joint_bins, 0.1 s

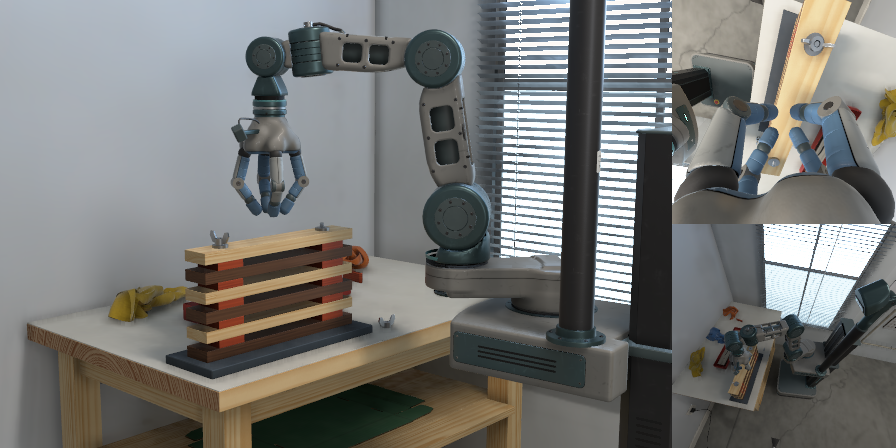R joints -39 12 1 95 0 84 62, 484 258 1109, 1 0 -100, 82 -57 0, 29, tips 0 -24 157, 24 0 157, 0 24 157, -24 0 157. Torso joints 592. Base. Camera -646 1482 1337, 62 -77 -16, -78 -62 0

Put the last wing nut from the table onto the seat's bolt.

137 127 116 141 128 127 103 46 128 128 128 128 128 128 128 128 128 128 128 128 128 128 128 128
